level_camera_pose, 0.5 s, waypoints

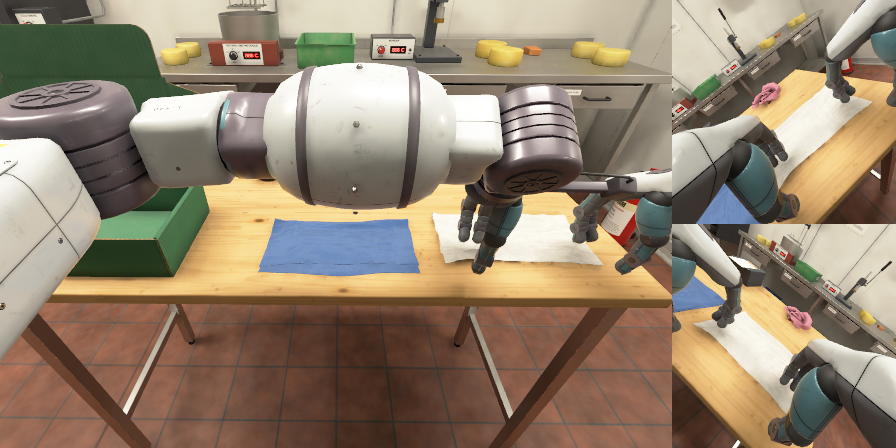R 443 357 407, 0 100 -3, -21 3 98, 56, tips 21 20 153, 30 96 155, 5 96 154. L 233 358 408, -1 100 -3, -22 -3 -98, 56, tips 21 -20 153, 30 -96 155, 6 -96 154. Base. Head 0 37. Camera 411, 0 60 80, 100 0 0
R611589352500600497479503598056t500500500i500500500m500500500 L558589352499600497478497402056t500500500i500500500m500500500 B500500500 E500500

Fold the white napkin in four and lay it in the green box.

R605586371499600500430500572056i499501500m500501501 L565586356500600500430500429056m500499500
